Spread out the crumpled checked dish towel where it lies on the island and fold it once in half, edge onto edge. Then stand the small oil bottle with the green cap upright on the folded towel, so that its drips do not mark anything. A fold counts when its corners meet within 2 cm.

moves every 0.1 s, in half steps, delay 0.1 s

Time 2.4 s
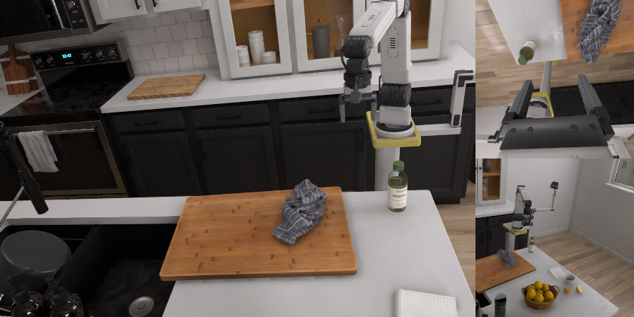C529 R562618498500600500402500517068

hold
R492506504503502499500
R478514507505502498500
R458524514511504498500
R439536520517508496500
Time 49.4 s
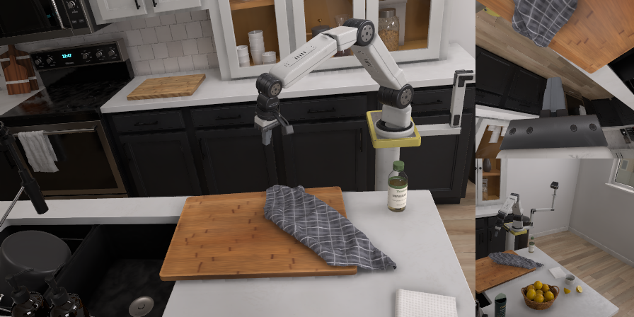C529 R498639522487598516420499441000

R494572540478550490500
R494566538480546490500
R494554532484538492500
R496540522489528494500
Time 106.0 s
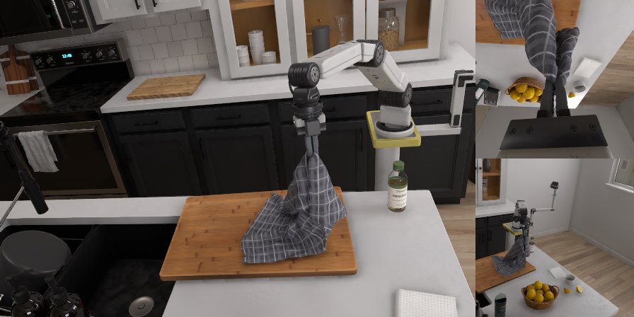C529 R526621465502599486600500509003

R526518486504492501500
R544530478506484502500
R557540472508478501500
R568554472508474501500
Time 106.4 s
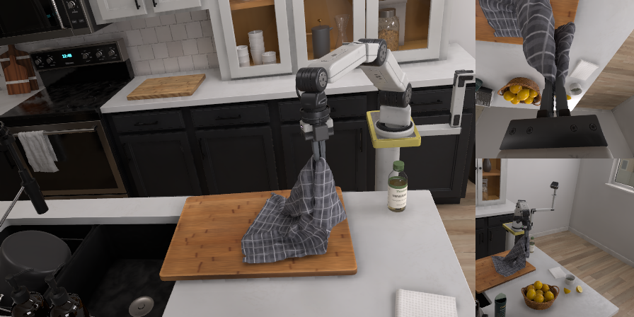C529 R531624462502599488599500515003

R572564478510470502500
R569568487507474503500
R560570499506478502500
R552570511504482501500
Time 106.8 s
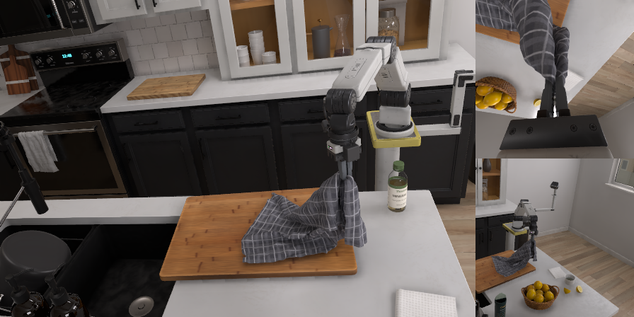C529 R547639457501600496593500536003

R547572517504482501500
R542574524504484501500
R539576527504484501500
R535576532502484501500
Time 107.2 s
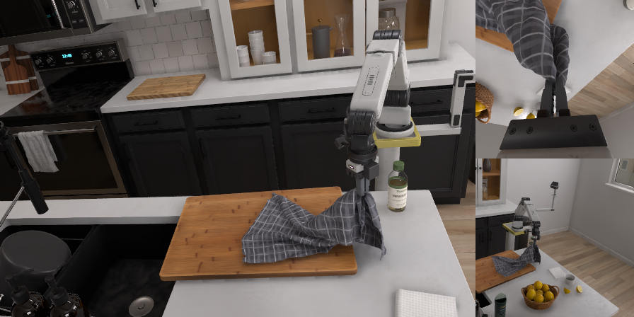C529 R556653461501600498588500547003

R532576535502486501500
R526574540502488501500
R523574543500488500500
R522574544500488500500
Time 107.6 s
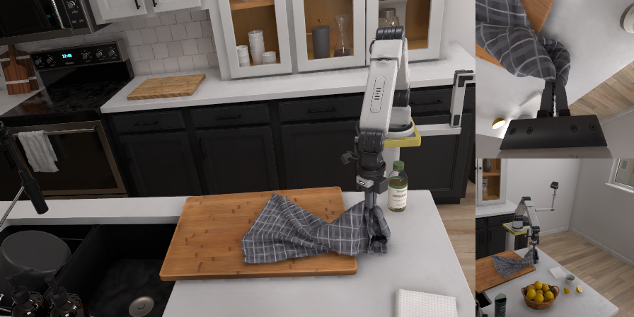C529 R563671469500600500582500557003

R519572546500490500500
R516564542500490500500
R513556535500492500500
R508548529
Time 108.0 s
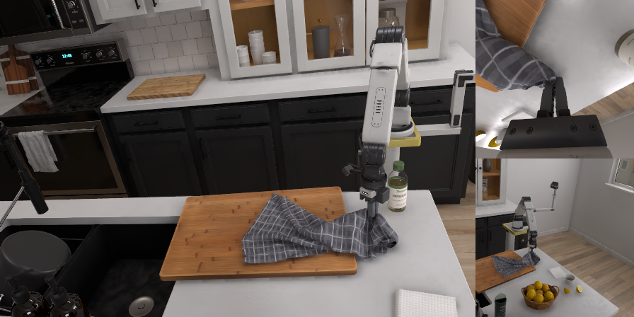C529 R567685477500600500578500562003

R506540524500498500500
R504534518
R503528516
R503516510
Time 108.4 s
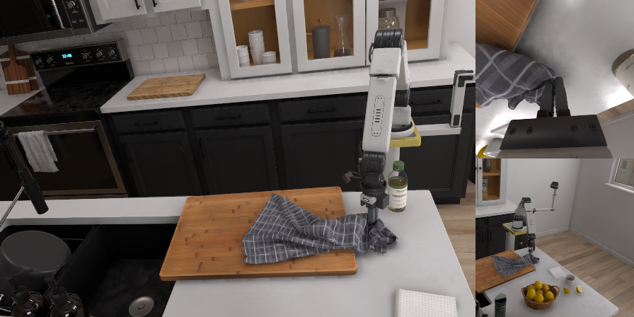C529 R568694483500600500577500564003

R501504503
hold
hold
R500498500500500500521
R500494500
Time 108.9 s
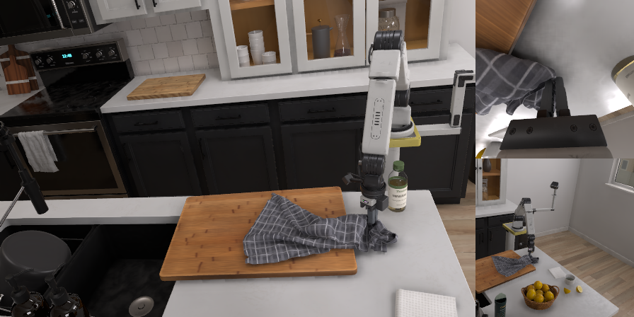C529 R569696484500600500577500564003

R500482500
R500466500
R499442497
R500422494500498500492
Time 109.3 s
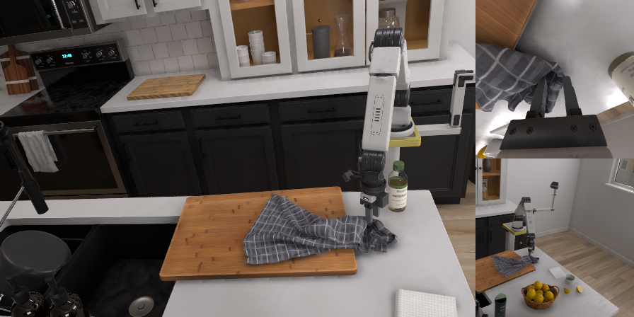C529 R568692484500600500577500564024

R500408483497490497500
R501400475496480494493
R500396470494474493500
R503400465494472493500
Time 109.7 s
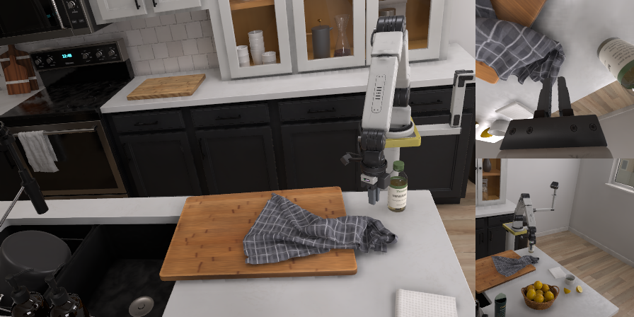C529 R569670480503600498570500571009

R500410466496474494500
R500422470496478494492
R501442479496484494500
R501462485497490497500
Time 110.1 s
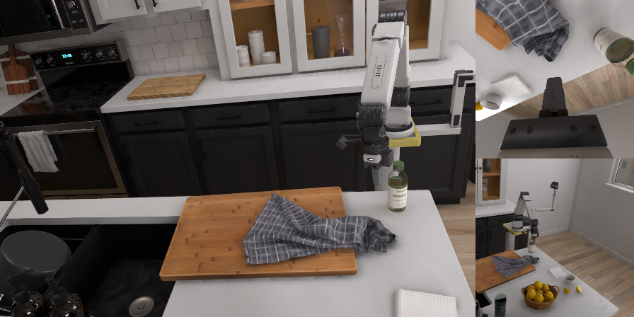C529 R569653474507600495557500582000

R498482493
R499494497500498500500
R500500500
hold
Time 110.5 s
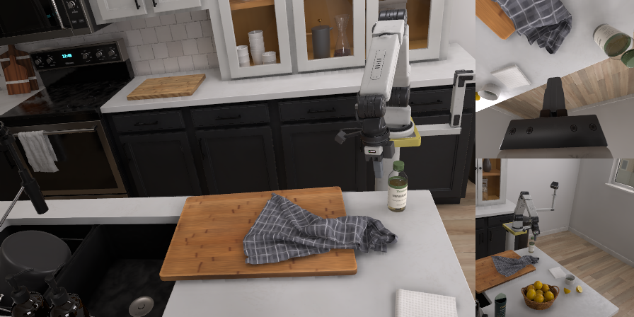C529 R569648472509599494553500585000

R500504500500502500500
R504516495502508501500
R506532489503518503500
R511552483505532504500
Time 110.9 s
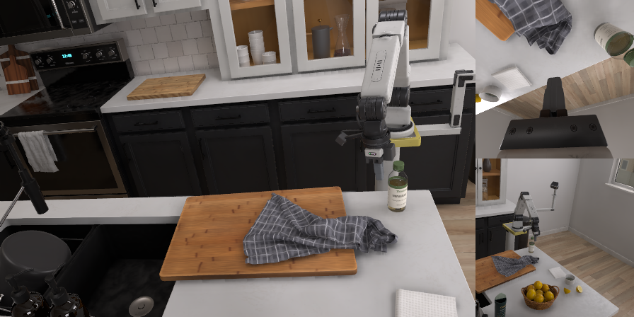C529 R569650471508600495557500582000

R515570478506542507500
R517578477508546507500
R517574478506544507500
R513556483504534506500
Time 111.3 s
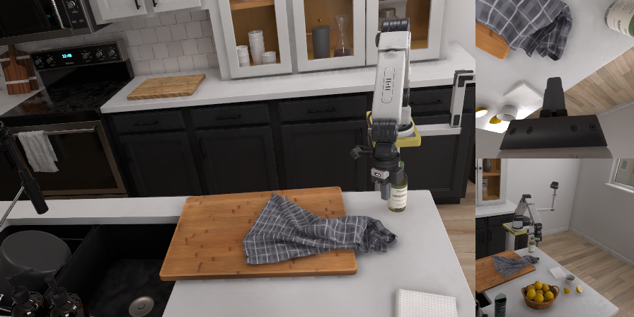C529 R573667466502600498581499559000

R509538488503522503500
R504518495502512501500
R501506498
hold
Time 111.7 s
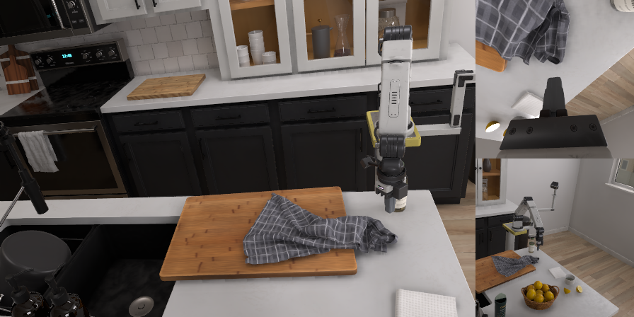C529 R574672465500600500587500549000

hold
R495504492500498500510
R487510482500500500526
R482518474
R480520469500500500509
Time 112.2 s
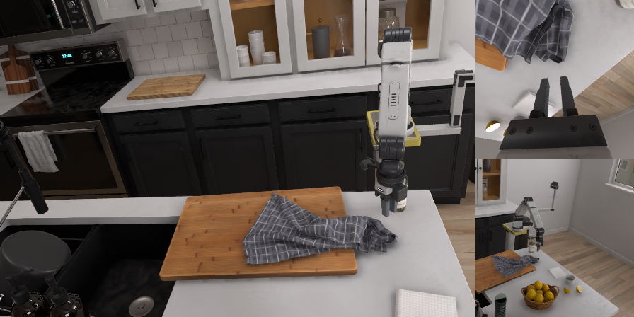C529 R573673463500600500587500550025

R481518471
R486514480
R493508489
hold
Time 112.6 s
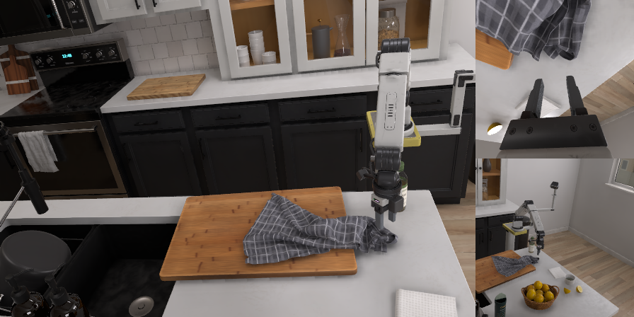C529 R569677457501600500587499550034

hold
hold
R500508500500510500500
R500516500500520500500
R499530502500534500500
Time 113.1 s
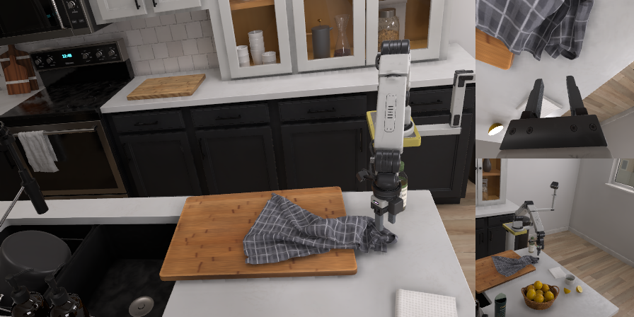C529 R569678457500600500589500545034

R499538502500546500497
R499542502500554500500
R499544502500552500500
R498542499500536500500
